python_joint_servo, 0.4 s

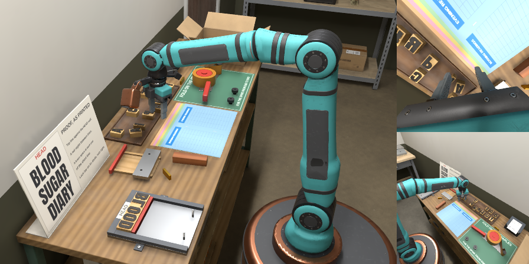R joints 31 4 103 1 73 -68, 600 -321 87, 1 1 -100, -60 80 0, 55. Camera 662 1046 942, -13 -81 -57, -99 14 2
arm.servo_j([0.542, 0.071, 1.796, 0.012, 1.271, -1.183])
arm.gripper.move(0.055)

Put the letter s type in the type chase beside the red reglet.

arm.servo_j([0.721, 0.185, 1.666, -0.002, 1.288, -1.666])
